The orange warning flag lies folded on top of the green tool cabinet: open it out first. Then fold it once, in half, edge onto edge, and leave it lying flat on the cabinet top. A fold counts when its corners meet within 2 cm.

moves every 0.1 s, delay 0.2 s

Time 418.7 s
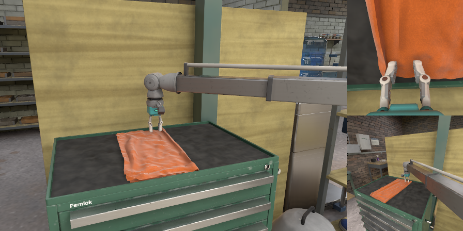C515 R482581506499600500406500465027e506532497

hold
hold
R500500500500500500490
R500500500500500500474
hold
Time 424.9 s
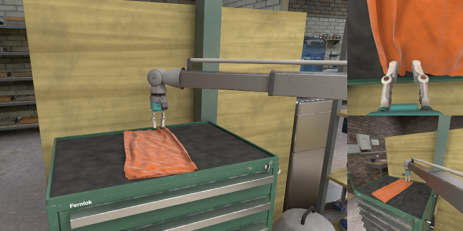C515 R485574507499600500406500465023e509526497

hold
hold
R498500499500491500500
R495500499500480501500
R492500499501469501500
R491499499502462501503
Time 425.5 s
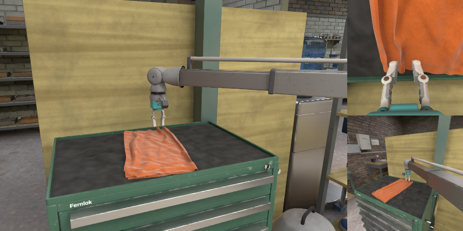C515 R484573507499600500410499456023e508525497

R490499498503459502500
R490500498503458502500
R490500498504458501500
R489499498505458501500
R489499498505459500500
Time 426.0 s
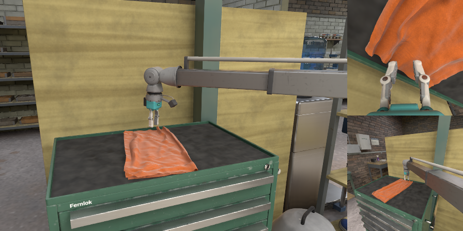C515 R479573506495600503463501407026e505525495

R489499498506459500500
R489499499507459500500
R489498499507459499500
R489498498508459498500
R489499498509459498503
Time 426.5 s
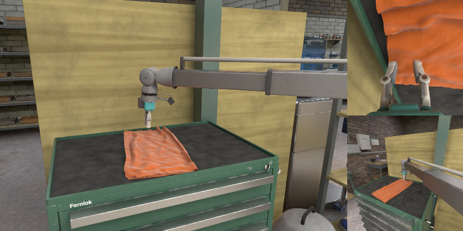C515 R473573505490599509540512409026e501524492

R489498498510459498500
R488498498510459497500
R488497498511460496500
R488497498512461496500
R489497498512464496500
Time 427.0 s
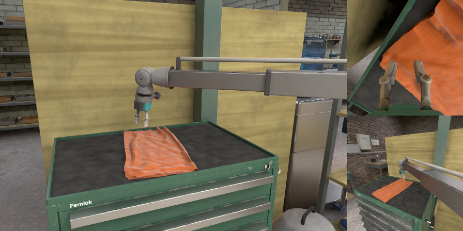C515 R467572505486598516589520460029e498525488

R490497499511468496500
R493497499508477497500
R496498499504487498500
R499499500502494499500
R500500500
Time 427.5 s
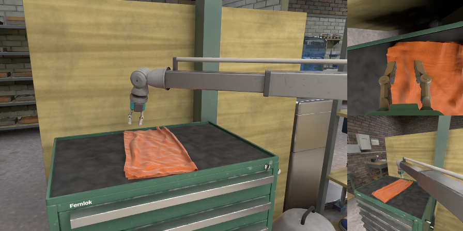C515 R461571504480595525596513525029e495524484

hold
hold
R498500500
R497500501
hold
